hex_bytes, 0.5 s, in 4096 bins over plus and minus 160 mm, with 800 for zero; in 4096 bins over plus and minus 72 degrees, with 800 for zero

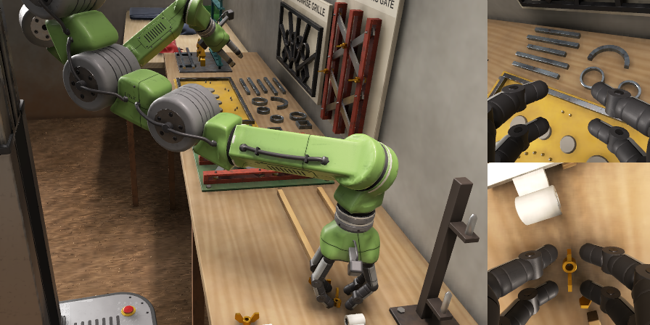R 190 572 620, -1 100 0, -100 -1 8, 18, tips 18 -17 147, 18 17 147, -18 18 146, -18 -18 147. L -22 406 1512, 47 64 60, 56 31 -77, 36, tips 18 26 147, 18 -26 147, -18 -26 147, -18 26 146. Base. Camera 1447, 2 46 89, 100 -5 0

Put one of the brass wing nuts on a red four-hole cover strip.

7FE7FF81E800800800FFF8008668008007A48018007A580180085C801800800800800800800B6E800800800800800800800800800800800800800800800
